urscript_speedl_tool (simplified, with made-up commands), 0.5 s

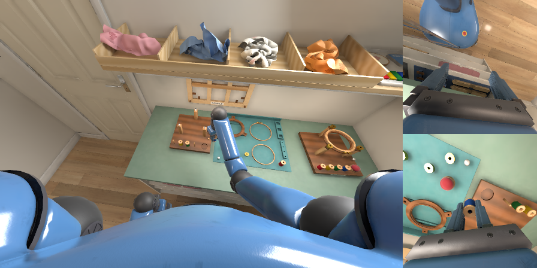R 83 711 437, 0 100 3, -91 1 -41, 27. L -213 788 60, 0 100 0, -100 0 0, 94. Base. Camera 1665, 0 84 55, 100 0 0

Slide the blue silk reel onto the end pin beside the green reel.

right: speedl(in_tool([-0.073, 0.169, 0.019, -0.02, 0.06, -0.68]), a=5)
right: rq_move(208)
left: speedl(in_tool([0.000, 0.000, 0.000, 0.00, 0.00, 0.00]), a=5)
left: rq_move(0)
set_base([0.000, 0.000, 0.000])
